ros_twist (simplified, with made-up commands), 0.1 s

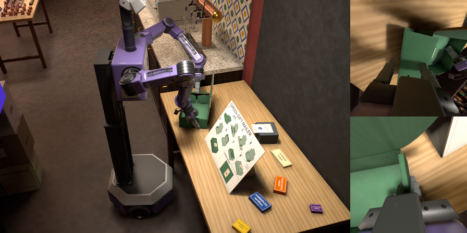R 426 -118 26, 44 -7 -90, -15 -99 0, 14. L 449 194 77, -8 -52 -85, -13 -84 53, 69. Base. Camera 301 -1591 1279, -1 78 -62, 100 -1 -3

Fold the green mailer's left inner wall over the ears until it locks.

right_twist: {linear: {x: 0.000, y: 0.000, z: 0.000}, angular: {x: 0.00, y: 0.00, z: 0.00}}
right_gripper: {position: 0.012}
left_twist: {linear: {x: -0.009, y: -0.107, z: 0.023}, angular: {x: 0.37, y: -0.01, z: 0.02}}
left_gripper: {position: 0.064}
cmd_vel: {linear: {x: 0.000, y: 0.000}, angular: {z: 0.00}}
